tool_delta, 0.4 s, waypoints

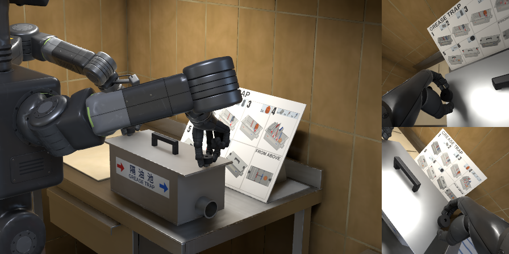R 44 548 1528, 0 100 -2, 52 1 86, 37, tips 14 21 124, 24 72 125, 6 72 125, -10 41 65, -22 40 59. L -174 547 1784, 1 100 0, -52 0 -85, 36, tips 15 -21 124, 23 -72 125, 6 -72 125, -9 -40 64, -22 -40 58. Base. Camera 723, 0 29 96, 100 -1 0

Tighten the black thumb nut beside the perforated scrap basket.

R499501500498501447492t501505500i500496500m500495500r500499501l501499501 L500499501500498447493t500495500i500504500m501505500r500500502l501501501 B500500500
